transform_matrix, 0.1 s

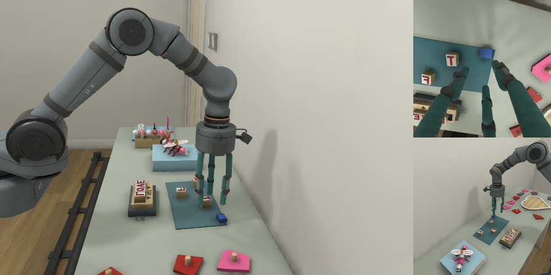R 579 -19 78, -1 0 -100, 82 -57 -1, 53. Camera 419 -780 508, 17 93 -32, 99 -16 5
matrix: 0.573 0.819 -0.012 0.579 0.819 -0.573 0.002 -0.019 -0.005 -0.011 -1.000 0.078; gripper: 0.053

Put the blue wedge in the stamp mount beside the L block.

matrix: 0.735 0.679 -0.002 0.589 0.679 -0.734 0.005 -0.023 0.002 -0.006 -1.000 0.063
